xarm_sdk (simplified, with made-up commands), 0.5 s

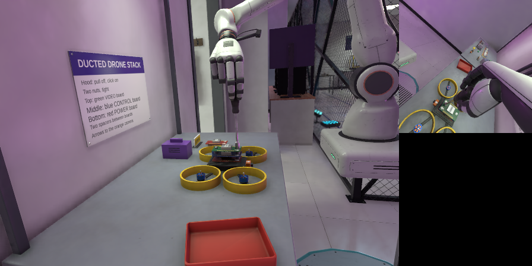R 493 68 1140, 0 1 -100, -13 99 0, 34, tips 21 38 177, 34 93 178, 9 94 178, -14 60 80, -31 59 73. Base. Camera 383 887 1215, 28 -93 -25, -96 -27 -8
arm.set_servo_cartesian([492.8, 67.8, 1139.8, 179.7, 0.2, -172.8])
arm.set_gripper_position(213)
arm.move_thumb(21.4, 38.1, 176.6)
arm.move_index(34.1, 92.9, 177.8)
arm.move_middle(8.8, 94.3, 178.1)
arm.move_ring(-14.1, 60.0, 80.0)
arm.move_little(-31.2, 59.0, 72.7)
base.move(0.0, 0.0, 0.0)

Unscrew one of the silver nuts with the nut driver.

arm.set_servo_cartesian([491.5, 68.0, 1142.0, 179.7, 0.2, -220.8])
arm.set_gripper_position(291)
arm.move_thumb(21.4, 32.3, 176.6)
arm.move_index(34.1, 99.9, 177.7)
arm.move_middle(8.8, 100.9, 178.1)
arm.move_ring(-14.0, 57.0, 89.0)
arm.move_little(-29.8, 54.5, 82.1)
base.move(0.1, -0.2, 0.0)
